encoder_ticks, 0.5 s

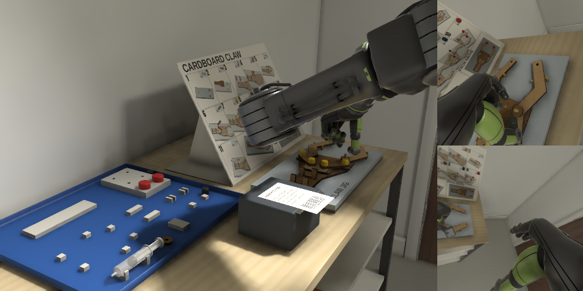R joints 115 46 -76 128 -93 100 -100, 380 -140 362, 0 0 -100, 100 0 0, 96, tips 15 -12 123, 21 106 124, 4 106 125, -13 107 122, -28 104 102. L joints 56 29 -72 108 28 -87 72, 489 70 53, -3 -2 -100, -100 -3 3, 18, tips 17 -24 106, 17 -70 107, 6 -44 74, -10 -41 66, -21 -39 59. Torso joints 417. Base. Camera -465 675 450, 90 -28 -33, -29 -96 0
3361,2576,1187,3505,993,3181,915,96,15,-12,123,21,106,124,4,106,125,-13,107,122,-28,104,102,2682,2378,1230,3273,2371,1061,2868,18,17,-24,106,17,-70,107,6,-44,74,-10,-41,66,-21,-39,59,417,0,0,2048

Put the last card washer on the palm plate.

3362,2575,1187,3506,993,3181,916,96,15,-12,123,21,106,124,4,106,125,-13,107,122,-28,104,102,2754,2498,1299,3358,2532,1085,2720,18,17,-23,106,17,-70,107,6,-44,73,-10,-41,66,-21,-39,59,417,0,0,2048
